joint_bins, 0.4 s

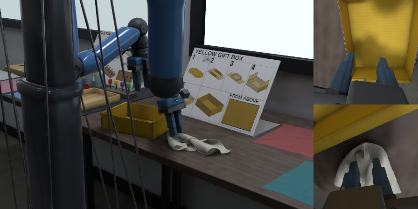R joints -42 8 83 -11 -101 -49, 381 -4 37, 0 -26 -97, 100 -1 0, 24. L joints -4 -5 121 0 -110 -87, 411 192 160, 10 -1 -99, -99 1 -10, 40. Torso joints 757. Base. Camera -687 -894 553, 70 65 -29, 68 -73 1

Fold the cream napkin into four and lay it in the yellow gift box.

159 109 180 138 109 130 75 128 128 128 128 128 128 110 128 128 128 128
